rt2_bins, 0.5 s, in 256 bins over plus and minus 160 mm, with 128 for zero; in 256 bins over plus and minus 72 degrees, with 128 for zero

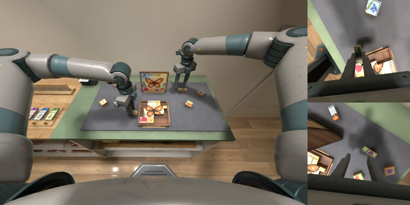R 677 -191 105, -1 1 -100, 33 -94 -1, 56. L 468 129 96, -1 1 -100, 96 -27 -1, 20. Base. Head 0 52. Camera 131 -1 607, 61 0 -79, 0 -100 0

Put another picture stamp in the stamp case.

0 182 207 107 128 128 55 143 139 100 123 128 128 39 255 128 128 128 128 128
